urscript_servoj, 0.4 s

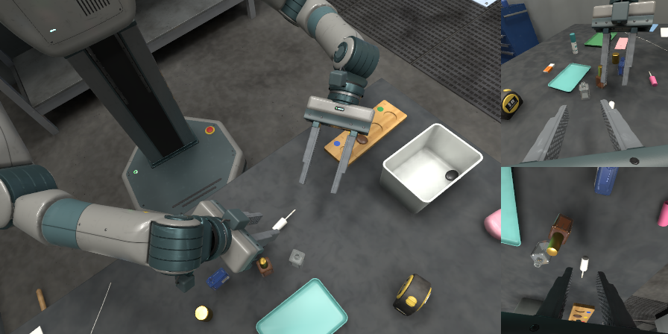R joints 63 4 -57 60 -102 82 -57, 694 112 74, -11 53 -84, -98 -21 0, 40. L joints 25 42 -18 99 83 -58 142, 689 252 111, 52 -70 -49, -80 -59 0, 55. Torso joints 721. Camera 920 53 724, -49 14 -86, 50 85 -14
servoj([1.1030, 0.0728, -0.9992, 1.0513, -1.7725, 1.4245, -0.9963]) # right
rq_move(175) # right
servoj([0.4392, 0.7353, -0.3095, 1.7221, 1.4443, -1.0097, 2.4744]) # left
rq_move(146) # left
set_torso([0.721])

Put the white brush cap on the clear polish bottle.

servoj([1.0944, 0.0590, -1.0079, 1.0242, -1.7833, 1.4099, -1.0167]) # right
servoj([0.4452, 0.7183, -0.3234, 1.7019, 1.4311, -1.0049, 2.4678]) # left
